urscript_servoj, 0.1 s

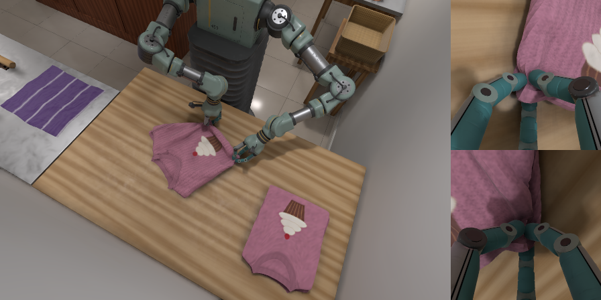R joints 86 -5 -109 98 -130 92 76, 397 91 37, 12 -7 -99, -99 -5 -12, 4, tips 0 -10 146, 2 4 147, -13 8 145. L joints 54 70 -85 111 -135 28 -17, 504 293 27, 57 -42 -71, 20 -77 61, 5, tips 0 12 146, 3 -4 147, -15 -4 145. Torso joints 374. Base. Camera 963 391 1003, -43 -15 -89, -45 89 7
servoj([1.5011, -0.0842, -1.9079, 1.7035, -2.2749, 1.6121, 1.3248]) # right
rq_move(248) # right
set_thumb([0.000, -0.010, 0.146]) # right
set_index([0.002, 0.004, 0.147]) # right
set_middle([-0.013, 0.008, 0.145]) # right
servoj([0.9502, 1.2191, -1.4826, 1.9383, -2.3612, 0.4973, -0.3024]) # left
rq_move(246) # left
set_thumb([0.000, 0.012, 0.146]) # left
set_index([0.003, -0.004, 0.147]) # left
set_middle([-0.015, -0.004, 0.145]) # left
set_torso([0.374])
set_base([0.000, 0.000, 0.0000])

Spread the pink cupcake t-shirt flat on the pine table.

servoj([1.5009, -0.0838, -1.9075, 1.7031, -2.2740, 1.6116, 1.3238]) # right
rq_move(214) # right
set_thumb([0.000, 0.013, 0.131]) # right
set_index([-0.027, -0.015, 0.120]) # right
set_middle([0.013, -0.008, 0.126]) # right
servoj([0.9509, 1.2184, -1.4837, 1.9379, -2.3605, 0.4981, -0.3035]) # left
rq_move(243) # left
set_thumb([0.000, 0.023, 0.146]) # left
set_index([0.008, -0.005, 0.147]) # left
set_middle([-0.014, -0.008, 0.147]) # left
